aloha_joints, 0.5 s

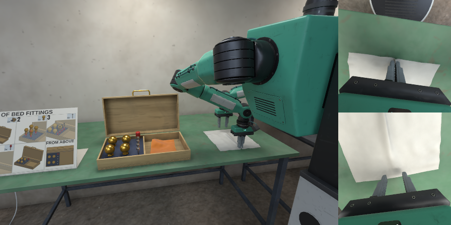R joints 72 22 -98 83 74 -74 72, 604 -68 44, 1 -1 -100, 12 99 -1, 41. L joints 78 7 -120 109 66 -66 104, 365 -40 17, 1 0 -100, 12 99 0, 3. Torso joints 721. Base. Camera -374 549 494, 93 -22 -30, -24 -97 -2
[1.357, 0.116, -2.090, 1.895, 1.151, -1.150, 1.813, 0.02, 1.260, 0.376, -1.711, 1.452, 1.286, -1.293, 1.256, 0.37, 0.721, 0.000, 0.000, 0.000]

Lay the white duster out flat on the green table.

[1.357, 0.117, -2.090, 1.895, 1.151, -1.150, 1.813, 0.05, 1.224, 0.350, -1.745, 1.391, 1.269, -1.236, 1.239, 0.37, 0.721, 0.000, 0.000, 0.000]
